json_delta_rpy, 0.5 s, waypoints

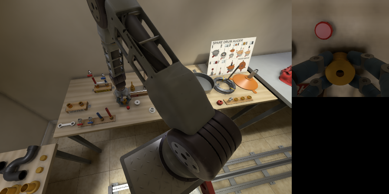R 695 83 25, 0 0 -100, 27 96 0, 18, tips 19 -17 146, 18 17 146, -18 16 146, -18 -17 146. Base. Head -28 54. Camera 199 156 721, 53 -27 -81, -46 -89 0

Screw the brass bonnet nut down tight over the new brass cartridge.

{"arm": {"position": {"x": 3.7, "y": -6.4, "z": 93.3}, "rotation": {"roll": 0.0, "pitch": -0.2, "yaw": 6.1}, "grip": 0.02, "thumb": {"thumb_x": -0.9, "thumb_y": 10.2, "thumb_z": -4.8}, "index": {"index_x": 0.0, "index_y": -15.5, "index_z": -6.6}, "middle": {"middle_x": 0.0, "middle_y": -15.5, "middle_z": -6.6}, "ring": {"ring_x": 0.0, "ring_y": 16.1, "ring_z": -6.6}}, "base": {"forward": 0.0, "left": -0.3, "turn_left": 0.0}, "head": {"pan": -0.1, "tilt": 0.0}}
